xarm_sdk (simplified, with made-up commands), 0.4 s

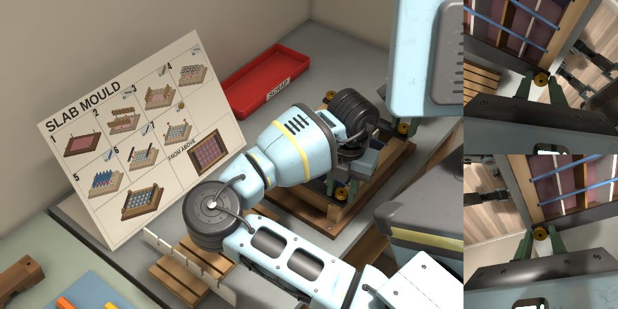R 402 -198 94, 0 0 -100, 100 6 0, 33. L 366 54 93, 0 -1 -100, -93 -37 1, 33. Base. Camera -92 717 971, 55 -46 -70, -66 -75 -2
right.set_servo_cartesian([401.8, -197.6, 94.2, -179.9, 0.2, 93.6])
right.set_gripper_position(252)
left.set_servo_cartesian([365.5, 54.3, 93.1, 179.7, -0.3, -68.2])
left.set_gripper_position(253)
base.move(0.0, 0.0, 0.0)

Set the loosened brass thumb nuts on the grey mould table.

right.set_servo_cartesian([401.8, -196.9, 94.4, -180.0, 0.0, 93.6])
right.set_gripper_position(0)
left.set_servo_cartesian([365.4, 54.2, 93.3, 179.7, -0.3, -67.7])
left.set_gripper_position(0)
base.move(-0.1, 0.0, 0.0)
